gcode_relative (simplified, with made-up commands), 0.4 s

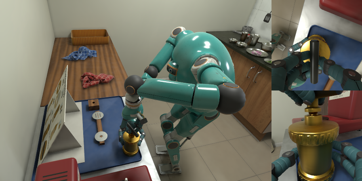R 416 426 57, 13 98 -15, 99 -13 1, 57, tips 0 -40 145, 12 34 146, -12 34 146. L 417 436 151, -1 0 -100, 87 50 -1, 9, tips 0 9 145, 12 -17 146, -12 -16 146. Camera 463 943 737, -8 -80 -59, -100 5 7

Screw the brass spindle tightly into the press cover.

T1 G91 G1 X0.0 Y0.0 Z0.0 A0.0 B0.0 C0.0 S41.5
T2 G91 G1 X0.2 Y0.1 Z-0.6 A-0.1 B-0.2 C-29.8 S0.0
T2 M100 (thumb) 0.0 -1.7 -1.0
T2 M100 (index) 0.0 2.3 -1.2
T2 M100 (middle) 0.0 1.1 -0.8
